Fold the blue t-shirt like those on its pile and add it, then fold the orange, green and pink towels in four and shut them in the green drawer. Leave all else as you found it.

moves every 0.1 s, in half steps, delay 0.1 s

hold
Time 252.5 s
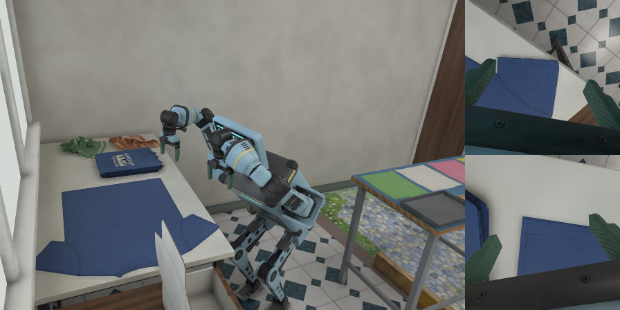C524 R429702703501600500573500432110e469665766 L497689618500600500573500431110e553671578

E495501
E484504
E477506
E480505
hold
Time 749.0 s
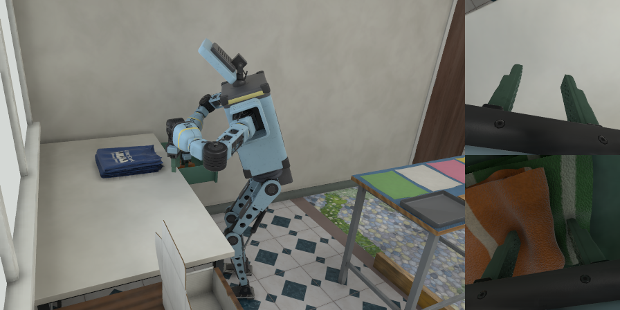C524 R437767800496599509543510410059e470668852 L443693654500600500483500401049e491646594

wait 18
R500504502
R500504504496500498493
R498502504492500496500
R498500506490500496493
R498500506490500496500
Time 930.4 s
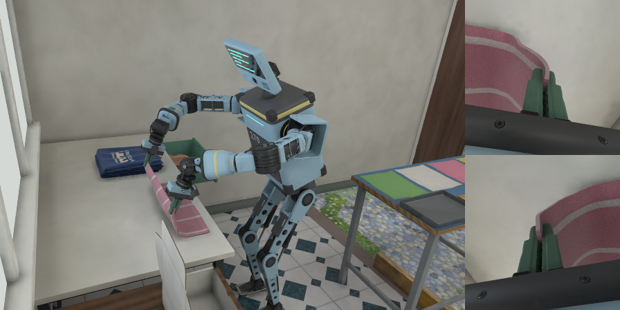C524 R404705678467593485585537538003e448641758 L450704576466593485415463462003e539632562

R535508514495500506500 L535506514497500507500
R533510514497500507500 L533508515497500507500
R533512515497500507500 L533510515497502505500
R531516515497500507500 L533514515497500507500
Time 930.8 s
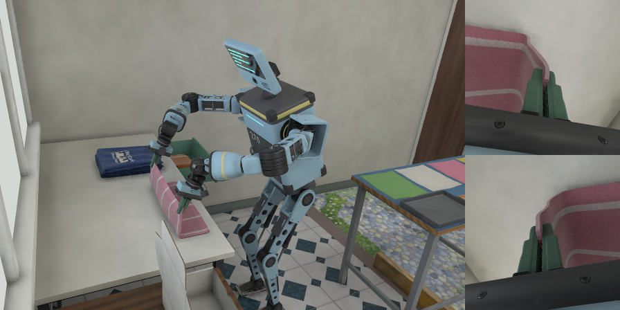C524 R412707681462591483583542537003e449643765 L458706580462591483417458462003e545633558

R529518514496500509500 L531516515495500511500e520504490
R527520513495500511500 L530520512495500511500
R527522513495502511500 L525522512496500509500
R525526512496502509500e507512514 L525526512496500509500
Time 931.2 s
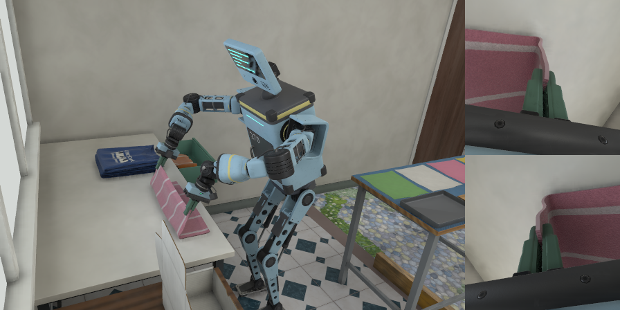C524 R418711684456587479580549536003e451645770 L464710582456587480420452464003e550634556

R523526511498500510500e507512514 L523526511495500511500
R523528511497500512500e508518515 L524526509495500511500
R523530511494500513500e508522515 L523526511495500511500
R522530510494500513500 L522528510495500511500
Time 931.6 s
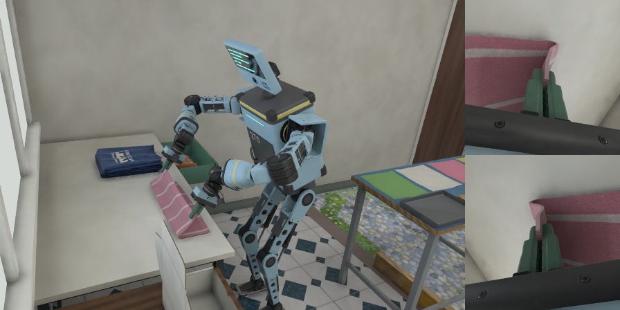C524 R423717687449583477576556534003e453649773 L469716585449583477424444466003e553638554

R520530509495500511500 L523530508495500511500
R520528509495500511500 L520528509494500513500
R518530509497500512500 L520528509495500511500
R513526506497500512500 L514524507496500509500
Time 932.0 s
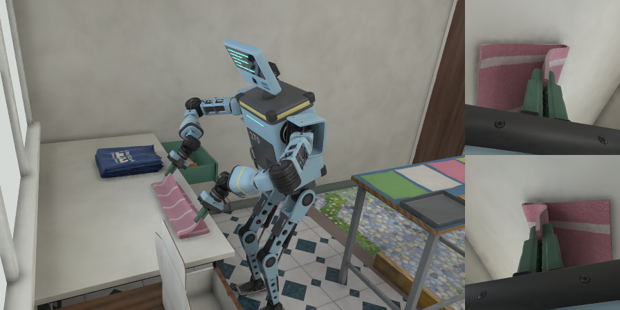C524 R428723689443578474571563531003e455654776 L474722587443578474429437468003e556645554

R509518504496500509500 L507518503496500509500
R505510503 L504512502
hold
hold
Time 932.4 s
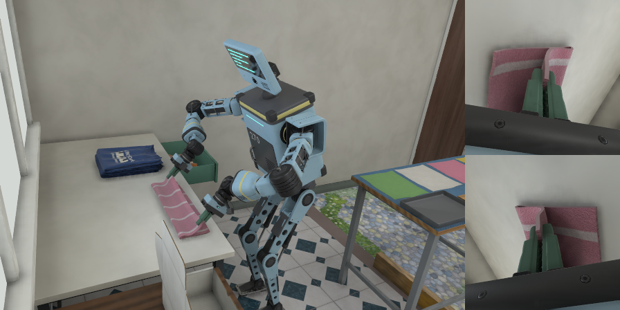C524 R429726689439574472568567530003e456658777 L476726588439575472432433470003e557649554

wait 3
R506506505500498504500 L509506500500500504500
R514512509499498506500 L515512501499500506500
R519516511498500508500 L521516501497500507500
R517514510497500507500 L519514502497500507500e509510500
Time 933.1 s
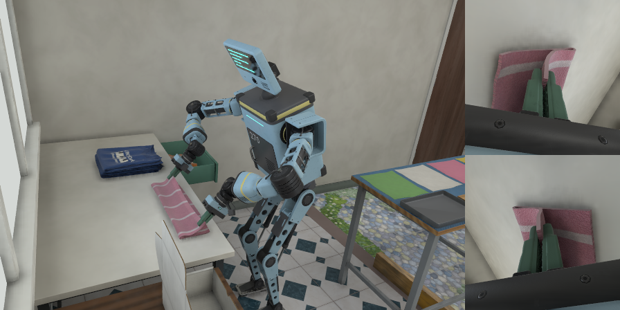C524 R431728690438573471566568530003e457659778 L477727588438573472433432470003e559651553

R510510507498500504500 L511508501
hold
hold
hold
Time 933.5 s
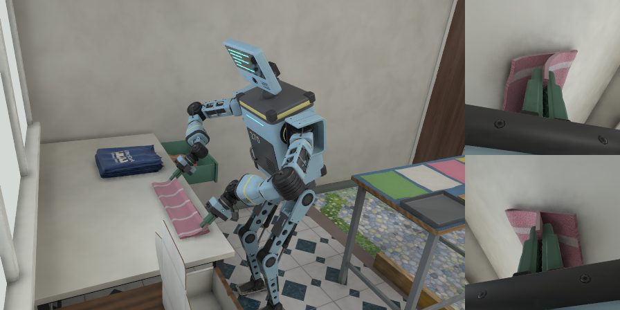C524 R433730692436571471564571529003e458661779 L480729588435571472435429471003e560652553

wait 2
R500498500500500500510 L502500501500498500510
R502498501500500500519 L503500499497498501519
R502498501 L502500501
hold
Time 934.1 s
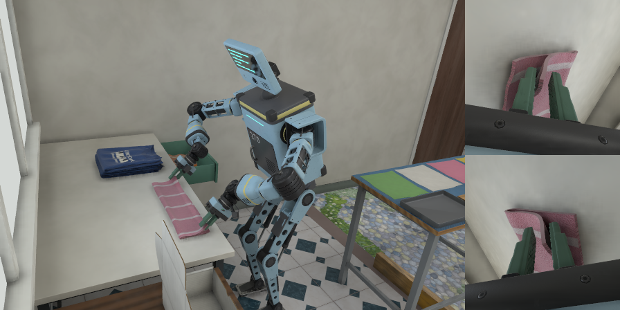C524 R433730692436571471564571529022e458661779 L480729588436571471436429471022e560652553

hold
hold
hold
R512498503 L511500505
R526498510 L525498512
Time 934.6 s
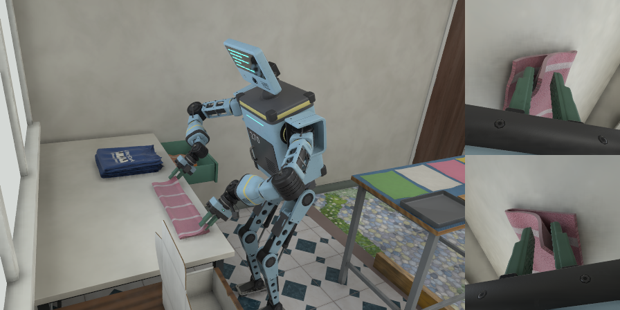C524 R434729692436571471564571529022e458661779 L480729588435570470436429471022e560652553

R541498517 L540496519503500499500
R547494522500502500505 L547492522503500499505
R545484521503502495500 L544484523503500493500
R537472515506500487505e498476510 L536472517506500487505
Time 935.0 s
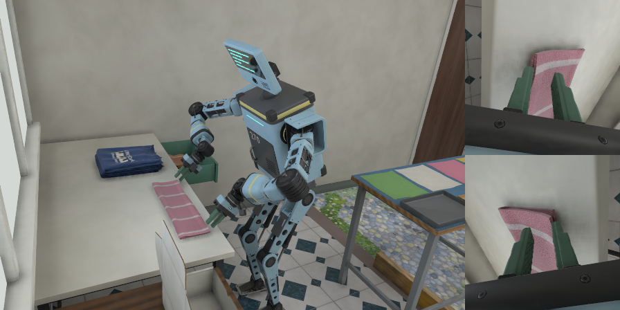C524 R442728696436571471565570529027e460662782 L489728592436571471435430470027e564653553

R523456508508500484500 L522456510507500486500
R514448504508500484503 L511448505508500484503
R506444501509500482500 L505444503507500481500e499448493
R502442501509500482503 L502444501508500479503
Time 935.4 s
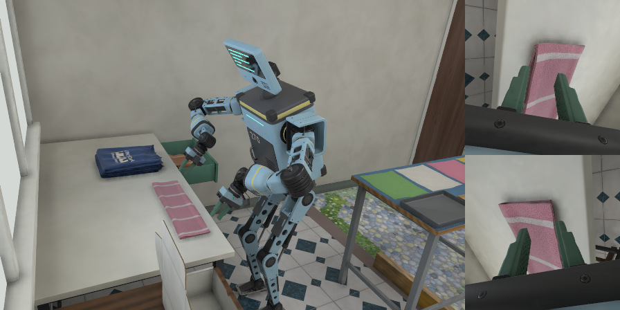C524 R447719698444579475572561533032e459656784 L493718594445580475428440467032e567647551

R495444497508500479500 L495446497509500480500
R489446495508500479503 L489446495509500480503
R486446493508500479500 L486448493509500480500
R484448492509500482500e489458486 L482450491509500482500
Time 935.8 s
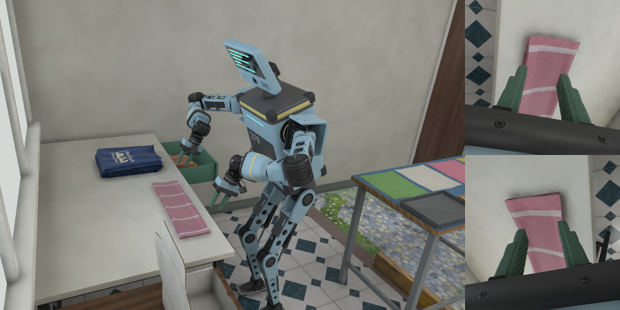C524 R446707697457588480580547536038e457647784 L492706594457588481420453463038e566636550

R486458491507500486500 L484460492507500486500
R490470493505500489500 L489472495503500488500
R495486497 L495486497
R496494500501500498503 L498494499501500498503
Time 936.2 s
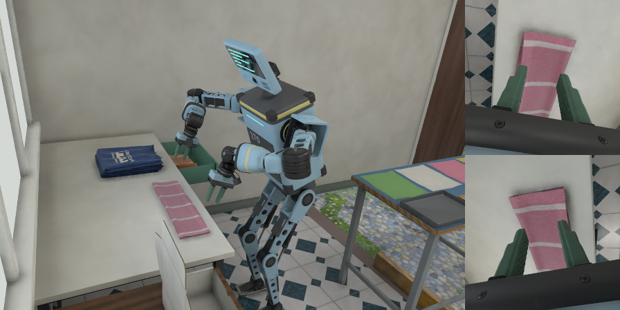C524 R443699696466593485584538538038e455640781 L489698593466593485416463461038e564630551

R500500500 L500500500
hold
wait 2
B501501500
B503506500
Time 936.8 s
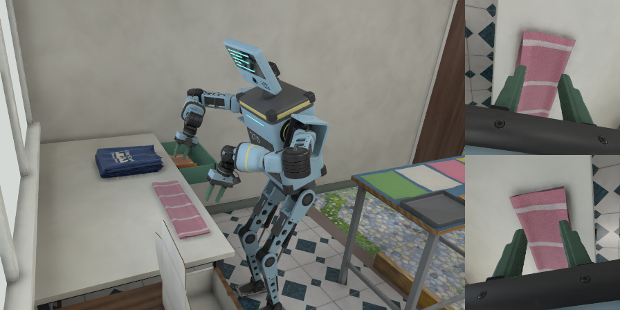C524 R443698696466593485584537539041e455640781 L489698593466593485415463461041e564630551

B506512499
B510518499
B513524499
B515529499
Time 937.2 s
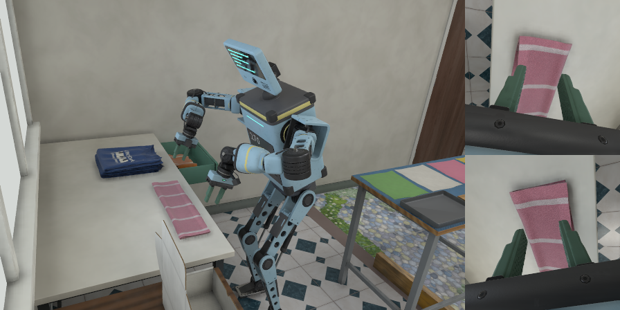C524 R442698691466593485584537538041e455640776 L489698588466593485415463461041e564630546

B517532498
B518534498
B518535498
B518535498
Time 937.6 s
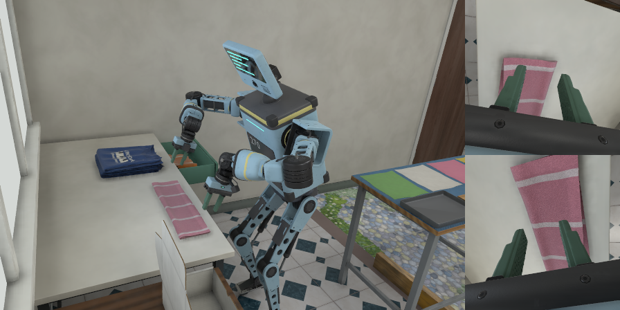C524 R442698676466593485585537538041e455640762 L487698573466593485415463462041e562630531

B518533498
B517531498
B514527499
B512523499
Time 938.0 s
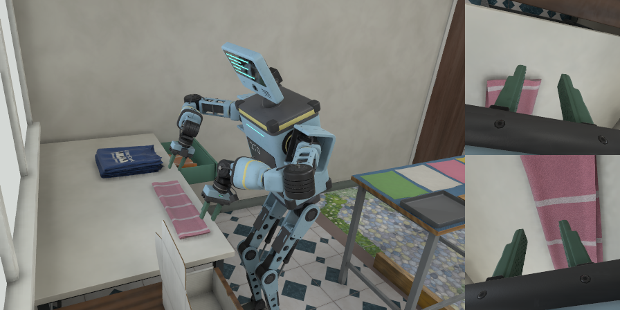C524 R441698661466593485585537537041e454640746 L486698557466593485415463462041e561630514

B509517499
B506511499
hold
hold
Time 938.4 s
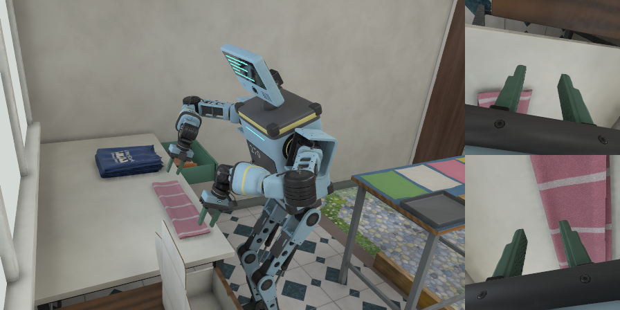C524 R440698652466593486585537537041e454640737 L485698548466593486415463462041e560630506

hold
hold
hold
R497504507499506497500 L504496495501498498500
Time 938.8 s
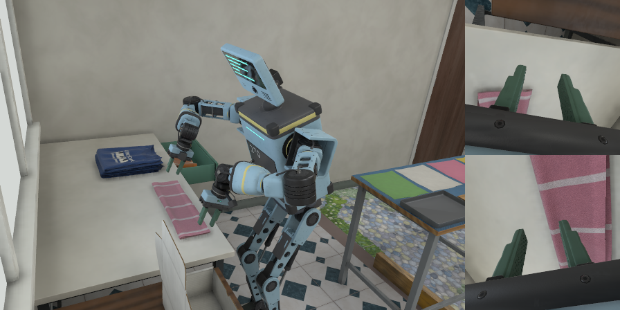C524 R440698652466593485585537537041e454640737 L485698549466593485415463463041e560630506

R493506521496514494500 L509490495503494499500
R487510534494524489500 L514484493504490500500
R486514540493530486503 L519482491505488498500
R485516542493532486500 L520480489506488496500
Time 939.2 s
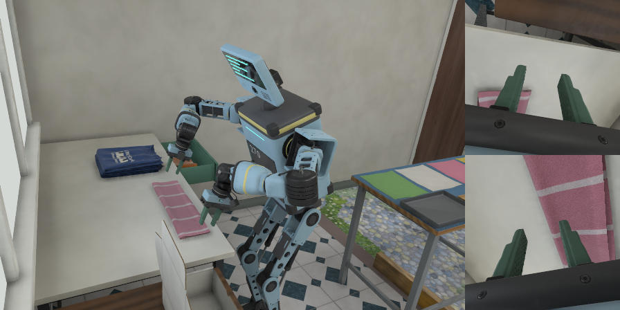C524 R439700656469594487590534528041e456641741 L487696547467593486416464458041e562629505

R485516542491532485500 L520480489504488495500
R484516539491532485500 L522482490503488497500
R485516537491532485500 L521482492505488498500
R486516535494532484500 L520480489505488498500
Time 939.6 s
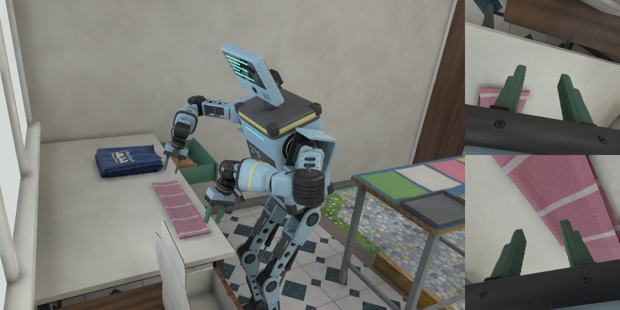C524 R436703665476596488597524503044e460642748 L492692545471595486420468450041e567628504

R487516534493532486503 L520480489506488496500
R488516532493532486500 L522482490506488496500
R490518531491532485505 L522482490506486496500
R490518526491532485500 L521482492505486498500
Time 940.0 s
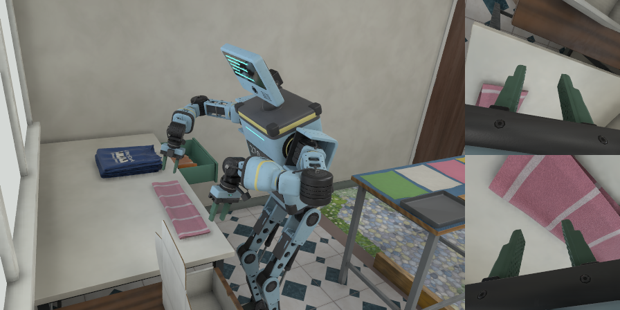C524 R433707672484598488597513479047e464643753 L496688543474596488424472441041e572627503

R491518524493532486500 L521484492503488497500
R492518523493532486500 L522484490504488495500
R493520521493532486500 L522482490506486496500
R491526524498534486500e506500507 L527478488506484496500
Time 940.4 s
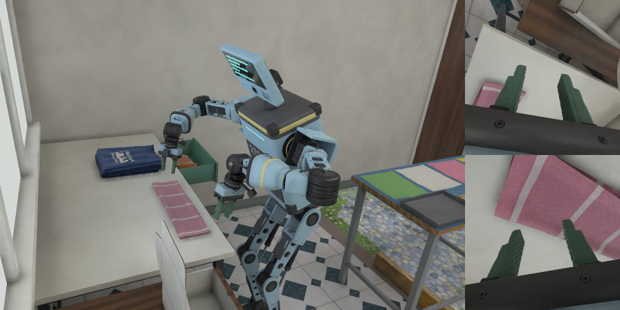C524 R431711677492598485590501456049e467643756 L501684541477597489430476433041e577627503

R489530528501534487500e503500503 L530476487506482496500
R489530528502534490500e502502501 L533474486506480496500
R492534527503534488500 L534476487506480496500
R492534523501534487500 L536476488504480495500
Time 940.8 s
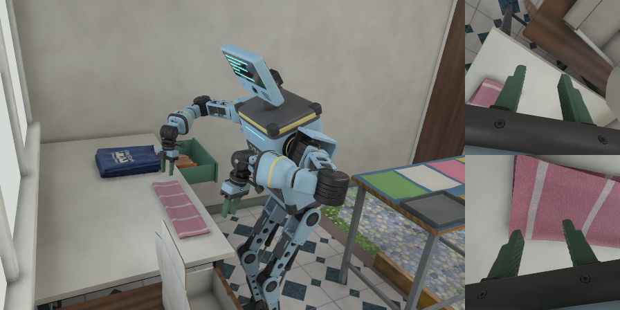C524 R429717683497599486575493434049e468644757 L507679539481598491439481423041e584627503

R494536519501534489500 L534476489504480495500
R494536517502534490500 L534476489506480496500
R496536514502534490500 L534478489506482496500
R499530508502528490500 L528482491504484495500
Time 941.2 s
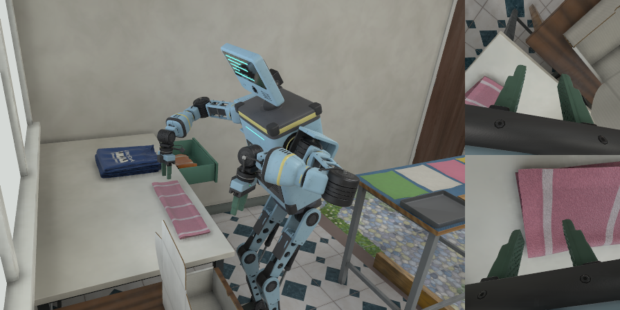C524 R427724687502599487555488417049e467646756 L515673536485599493450486414041e591627503

R500522504501518494500 L520488494503488497500
R499512502502510496500
L503498499
hold
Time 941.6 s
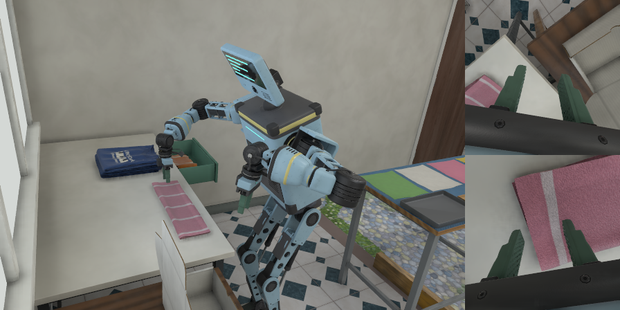C524 R427729689506599488541487410049e467648755 L519671535487599494458489410041e595628504

hold
R499510502499498502500
R501520503
R501528503
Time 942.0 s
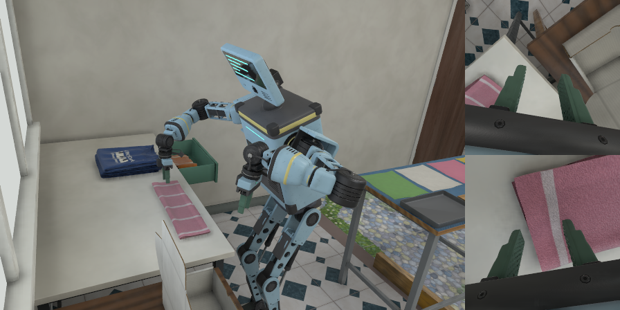C524 R427731689505599488541487410049e467648754 L519670535487599494458489410041e595628504

R500528500
R500518500
R500506500
hold
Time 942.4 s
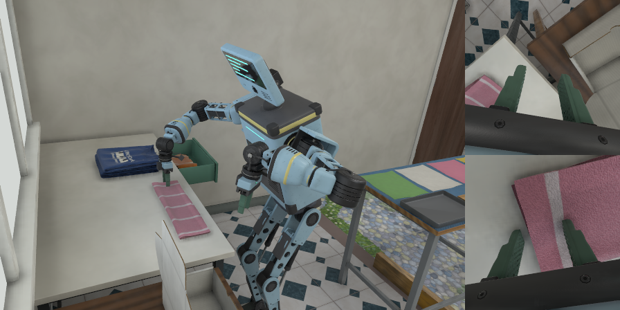C524 R427735689505599488542487410049e466650754 L519670535487599494457489410041e595628504

hold
R501504498498500499500
R501504498498500499493
R502504496498500499500
R503504493496500498488
R504504491495500498500
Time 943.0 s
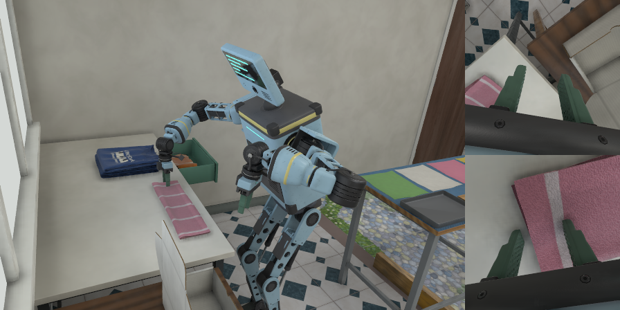C524 R427735689505599487542486410050e466650754 L519670535487599494457489410041e595628504

R505504489493500497481
R505504489493500497500
R503502493493500497493
R505502489493500497500
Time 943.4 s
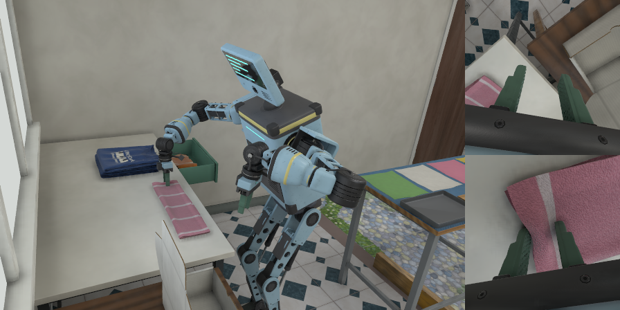C524 R428735687507598483541482411025e467650754 L519670535487599494457489410041e595628504

R503502493493500497494
R503502493491500496500
R502502495490500498494
R503502493493500497500
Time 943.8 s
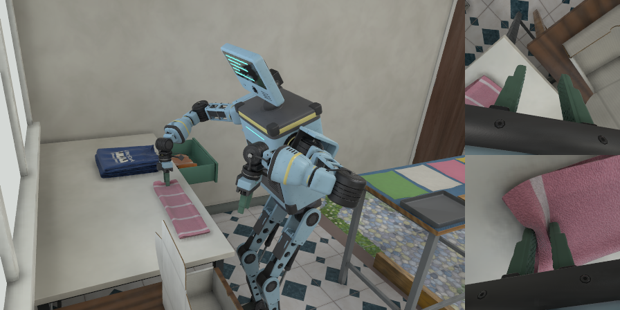C524 R429735686510597477540475412014e467651754 L519670535487599494457489410041e595628504

R502502495493500497495
R502502495
hold
hold
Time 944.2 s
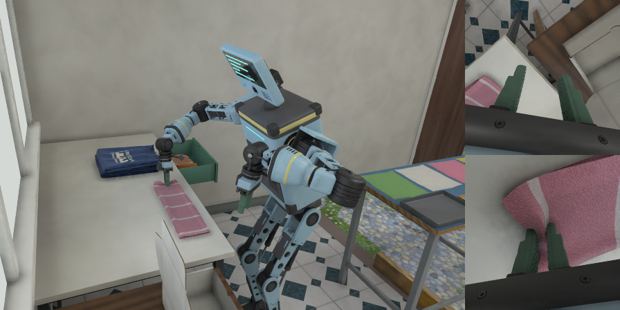C524 R429735685511596473540471413012e467651755 L519670535487599494457489410041e595628504

R500502500500500500494
hold
hold
R500502500500500500495
R500502500500500500495
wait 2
R501490498503500499500
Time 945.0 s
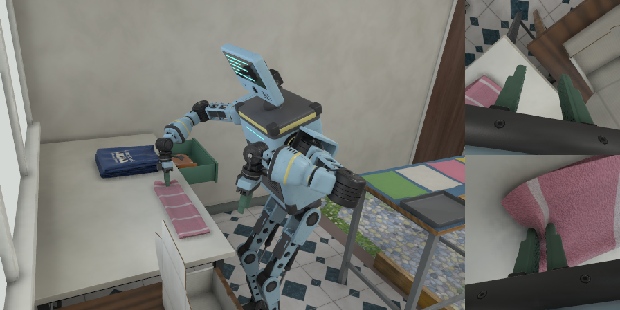C524 R429735685511596473540471413010e468651755 L519670535487599494457489410041e595628504

R502476495504500500500
R505460489505500502500
R509450484507500503500e496478500
R509446480507500503500e491476496
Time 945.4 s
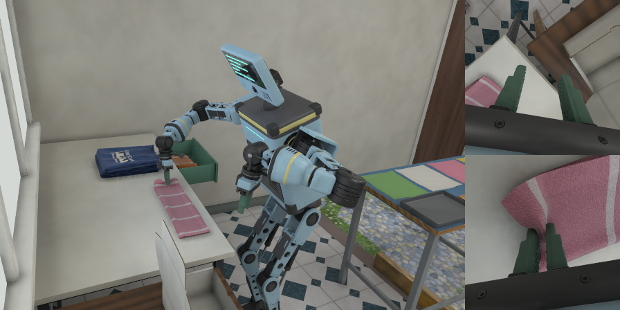C524 R430730683511596475540473413010e467650755 L519670535487599494457489410041e595628504

R510448478507500503500
R511450476507500503500
R512448475507500503500
R513450471508500501500
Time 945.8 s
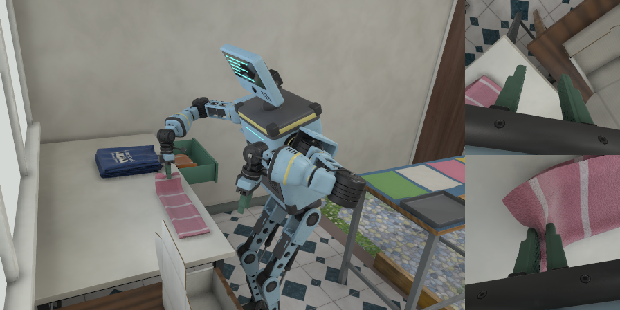C524 R432719679508598481541479411010e466645754 L519670535487599494457489410041e595628504

R514452469507500503500
R514456465505500502500
R516460465505500502500
R518466460508500501500
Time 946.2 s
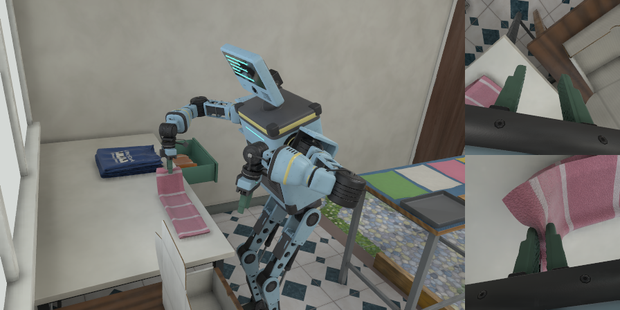C524 R435708672506599486541485410010e463643751 L519670535487599494457489410041e595628504

R520470456511500505500
R522476453511500505500
R520478452511500505500e470488449
R522482451510500502500e470486445
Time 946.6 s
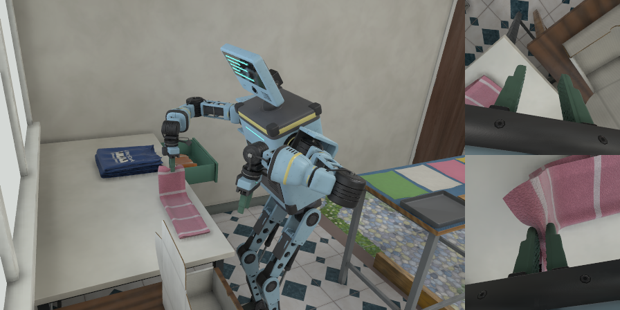C524 R439702663502600492541492409010e457642743 L519670535487599494457489410041e595628504

R523484449510498502500
R525488450509500504500
R523488449509500504500
R523492449507500503500
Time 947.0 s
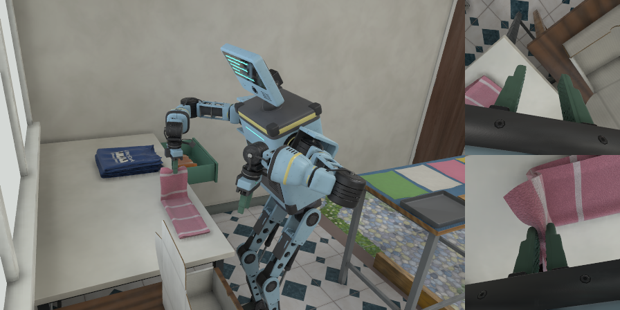C524 R444698653500600500542500409009e451640730 L519671535487599494457489410041e595628504

R522494451507500503500
R518496460505500502500
R513498471504500502500
R507500485
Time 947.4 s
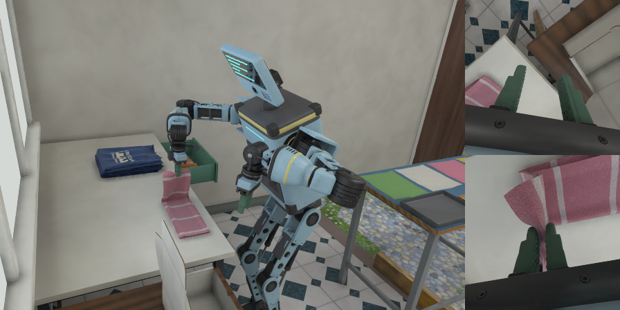C524 R448697643497600505542506409009e447639718 L519670535487599494457489410041e595628504

R502500495
hold
hold
hold
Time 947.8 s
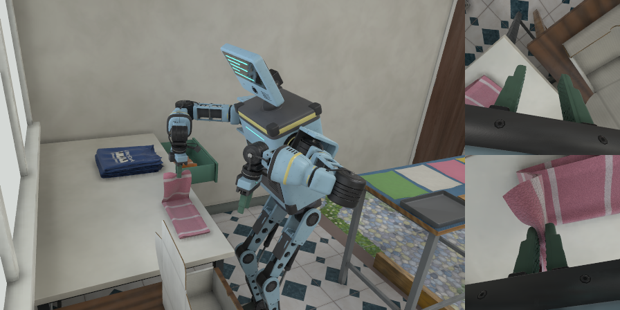C524 R449697641497600506542506409009e447639715 L519670535487599494457489410041e595628504

R500500500502500501500
B500504500
B500511500
B500518500
